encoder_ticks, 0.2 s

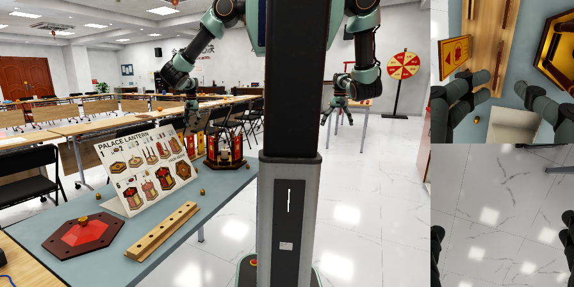R joints 7 14 94 15 -100 -89, 454 -319 969, 0 0 -100, 0 100 0, 126, tips 0 -75 146, 12 74 147, -12 74 147. L joints -6 46 91 43 -84 75, 389 494 969, 0 4 -100, -28 -96 -4, 26, tips 0 22 145, 12 -21 147, -12 -21 147. Torso joints 932. Base. Camera -953 110 1249, 94 17 -28, 17 -98 -3
2124,2212,3114,2214,907,1035,126,0,-75,146,12,74,147,-12,74,147,1975,2568,3087,2539,1087,2902,26,0,22,145,12,-21,147,-12,-21,147,932,0,0,2048

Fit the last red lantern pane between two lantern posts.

2124,2212,3114,2214,907,1035,126,0,-75,146,12,74,147,-12,74,147,1981,2540,3026,2516,1135,2797,26,0,22,145,12,-21,146,-12,-21,147,932,0,0,2048
